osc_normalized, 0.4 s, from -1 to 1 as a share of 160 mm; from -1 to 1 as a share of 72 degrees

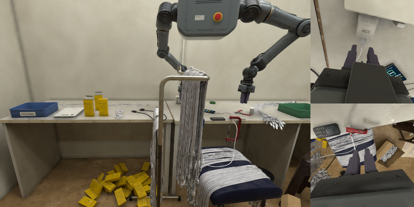R 130 -337 164, 1 2 -100, 25 -97 -2, 16. L 448 111 81, 0 2 -100, 24 -97 -2, 30. Base. Camera -1056 91 440, 95 19 -27, 20 -98 2

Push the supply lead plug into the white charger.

[0.000, 0.000, 0.000, 0.000, 0.000, 0.000, 0.66, -0.199, -0.053, 0.375, 0.000, 0.000, 0.000, 0.37, 0.000, 0.000, 0.000]
